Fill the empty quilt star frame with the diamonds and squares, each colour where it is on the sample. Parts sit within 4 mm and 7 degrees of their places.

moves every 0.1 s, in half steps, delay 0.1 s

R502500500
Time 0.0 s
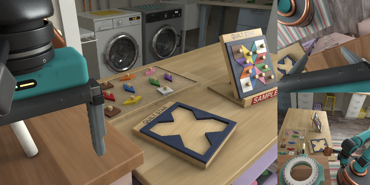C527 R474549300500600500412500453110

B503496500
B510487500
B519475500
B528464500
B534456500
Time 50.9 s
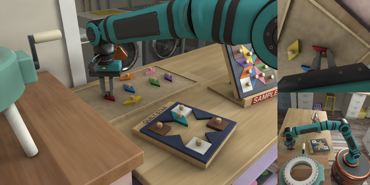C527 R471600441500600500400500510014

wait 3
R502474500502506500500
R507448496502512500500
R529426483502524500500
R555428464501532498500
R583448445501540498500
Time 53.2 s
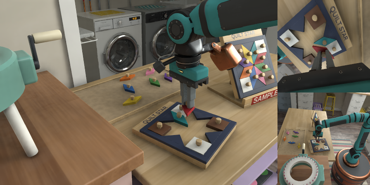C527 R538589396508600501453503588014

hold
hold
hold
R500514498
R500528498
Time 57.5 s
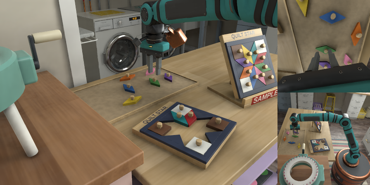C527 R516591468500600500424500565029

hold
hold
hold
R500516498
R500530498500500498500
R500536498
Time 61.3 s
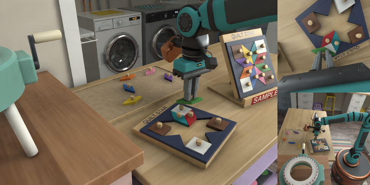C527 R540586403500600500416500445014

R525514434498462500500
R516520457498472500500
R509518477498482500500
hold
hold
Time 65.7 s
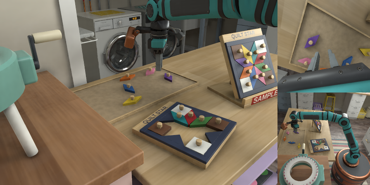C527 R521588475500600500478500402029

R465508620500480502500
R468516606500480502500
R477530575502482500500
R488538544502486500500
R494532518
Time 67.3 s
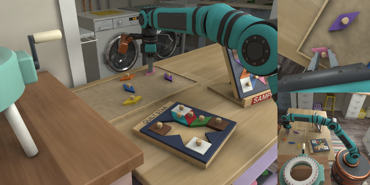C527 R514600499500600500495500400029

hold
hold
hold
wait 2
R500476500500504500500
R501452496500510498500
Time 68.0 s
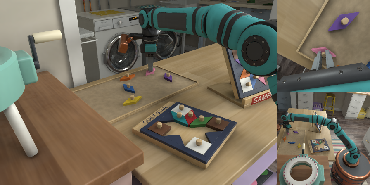C527 R514600499500600500495500400014

R508430473500520498500
R517430442500528498500
R525446409500534498500
R530466388500536498500
R534488375498536499500
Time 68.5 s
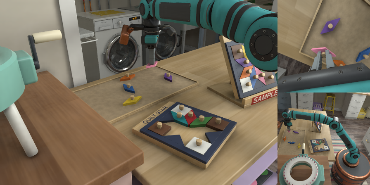C527 R517587490501600499477499403014

R535498370498536499500
R536500370498538499500
R536500370498538499500
R536498370498538499500
R536500370498536499500
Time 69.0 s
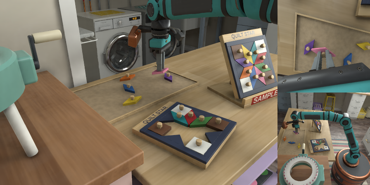C527 R523586465502600498453499411014

R535500370498536499500
R535500370498536499500
R536500370498536499500
R537500372498536499500
R536500370497536497500
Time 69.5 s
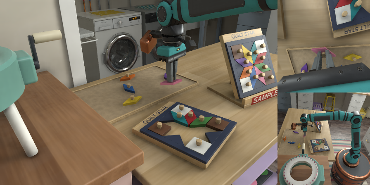C527 R532586435502600496429498429014

R535500370497538497500
R536500370498538499500
R537500372498536499500
R537498372498536499500
R535500372496536499500
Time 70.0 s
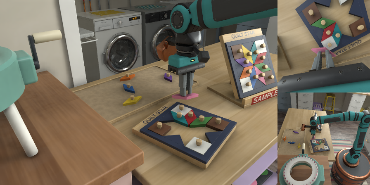C527 R538586410501600494414498449014

R534502377496536499500
R530506388496536499500
R524514412498530499500
R518522440498524499500
R509520467
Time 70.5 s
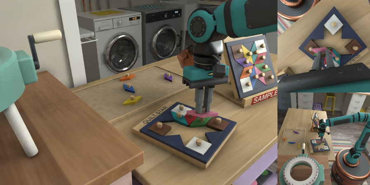C527 R545587385500600492403498474014

hold
hold
hold
R504514499
R504526499502502500500
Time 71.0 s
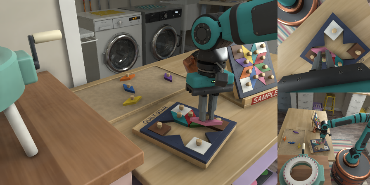C527 R546589381500600491402499479014

R501532498
R501524498
R500514500
R500508502
R500508502502500501500
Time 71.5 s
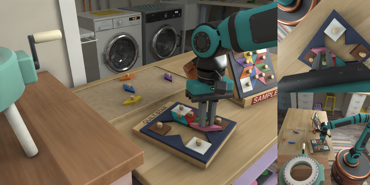C527 R546594381501600492402499480014

R502510500504500501500
R506512499511500502500
R507512496517500502500
hold
R503504497509500502500
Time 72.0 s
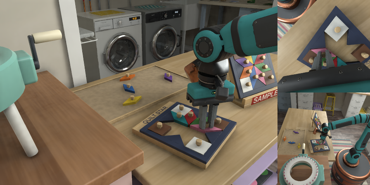C527 R546596381500600498402499480014

hold
hold
hold
R502502500500500500515
hold
hold
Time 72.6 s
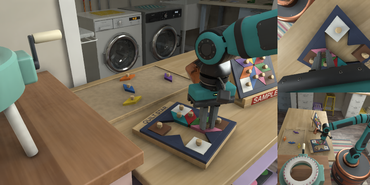C527 R547597381499600500402500480026

hold
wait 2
R498476500
R494452508500502500500
R474444535500504500500
R450458566500508500500
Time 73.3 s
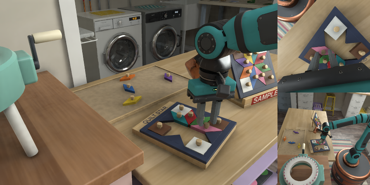C527 R546592382499600500402500481029

R430480593500508500500
R420492604500510500500
R417498608500510500500
R417500608500510500500
R417502608500508500500
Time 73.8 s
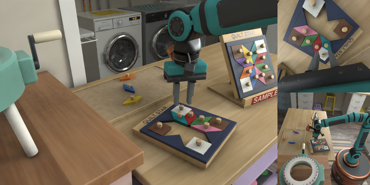C527 R531587402500600500401500487029

R417502608502508500500
R417502608502510500500
R418500610502510501500
R417502608500510502500
R417500608500508502500
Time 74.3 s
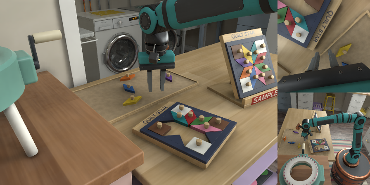C527 R513587426500600500400500494029

R417502608500508500500
R419502608500508500500
R422508603500510500500
R430516593500510502500
R450530568502508501500
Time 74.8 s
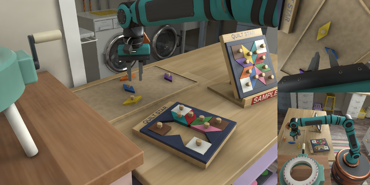C527 R494589451500600499400501501029

R471540540502506501500
R490532517
hold
R502504500500500500500
hold
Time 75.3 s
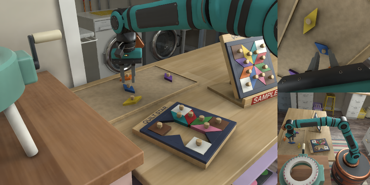C527 R490594456500600500400500504029

hold
R502516500
R501530498
R501536498
R501528498
R502514500
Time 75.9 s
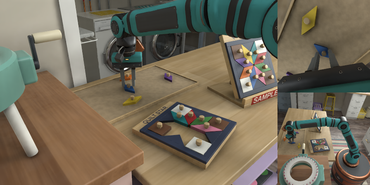C527 R490598456500600500400500504029

R502506500
hold
R502502500500500502471
hold
hold
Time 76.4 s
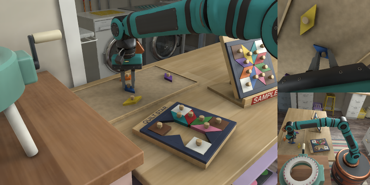C527 R490600456500600500400500504014

R502500500500500500500
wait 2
R501474498
R504446493500502500500
R518426471
R536426444500504500500
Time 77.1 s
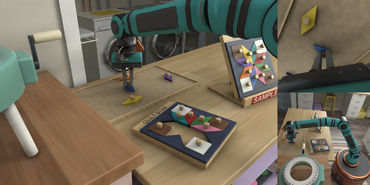C527 R490596456500600500400500504014

R557448412500504500500
R569470393500506500500
R577490383
R578498378500504500500
R578500378498504500500
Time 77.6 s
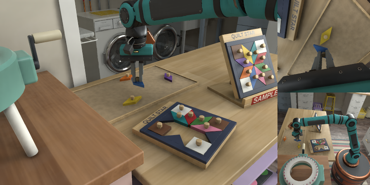C527 R500586439500600501400500508014

R577500376498506500500
R578500378
R578500378500504498500
R578500378500504498500
R578500378500506498500
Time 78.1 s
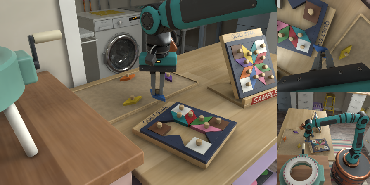C527 R516586413499600500401499511014

R578500378
R578500378500504500500
R575502383500504500500
R569506393498504500500
R552516417498504500500
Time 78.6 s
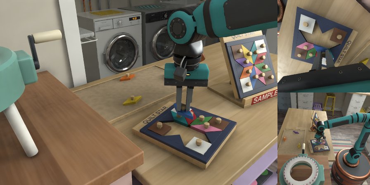C527 R533586387500600501401500514014

R535522442
R519520469
hold
hold
hold
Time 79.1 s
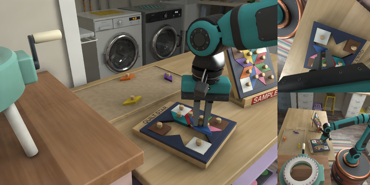C527 R540589375500600500401500516014

R502518500500502500500
R500532500
R500538500
R500530500502500500500
R501520498
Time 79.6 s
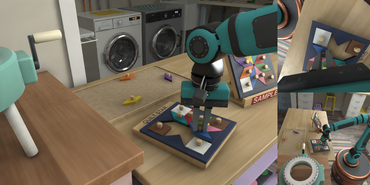C527 R540594375500600500401500517014

R503514497
R503512497
R503508497
R503506497
hold
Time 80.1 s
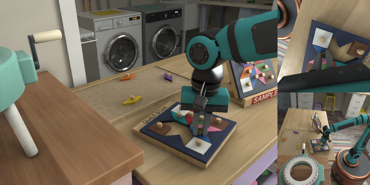C527 R540597375500600500401500517014

hold
hold
R502502500500500500516
hold
hold
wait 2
